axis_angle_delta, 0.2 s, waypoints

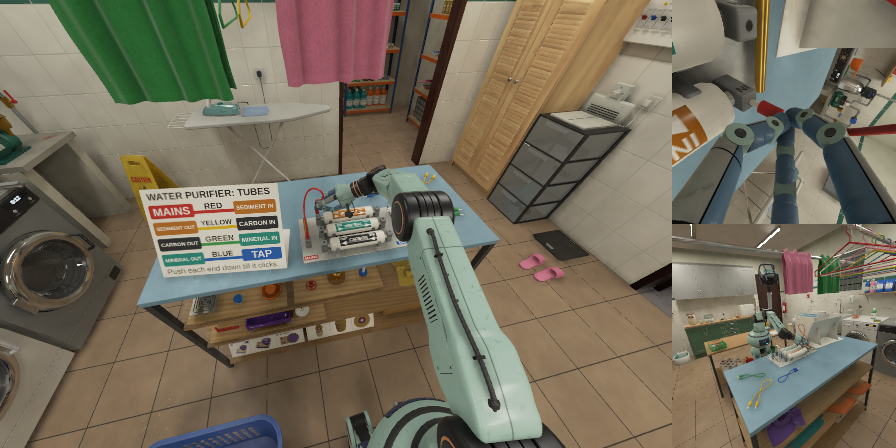R 709 124 105, 18 84 -52, 36 43 83, 0, tips 0 -1 147, 7 5 150, -7 6 149. Base. Head -12 46. Camera 49 194 686, 68 -14 -72, -20 -98 0

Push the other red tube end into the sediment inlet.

position: 0.0 -0.4 -0.6; rotation: 0.68 0.74 0.00 2.9; gripper: 2.3; thumb: 0.0 1.6 -0.9; index: -2.7 -1.7 -1.9; middle: 2.5 -1.6 -1.8
base: 0.0 0.0 0.0
